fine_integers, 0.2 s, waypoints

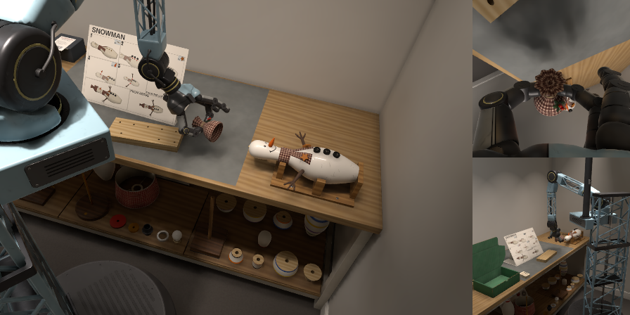R 586 162 124, 42 -43 -80, 90 29 32, 19, tips 0 -24 158, 30 95 176, 0 18 159, -30 94 176. Base. Camera 23 -619 961, 48 51 -71, 79 -61 10
58608,16205,12352,15687,19401,-948,1873,0,-2414,15774,3034,9471,17640,0,1790,15918,-3035,9442,17613,0,0,0

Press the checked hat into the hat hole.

61522,12362,10719,13600,21387,-2167,408,0,-1124,15075,3034,9464,17645,0,-166,14928,-3034,9419,17625,2,0,3
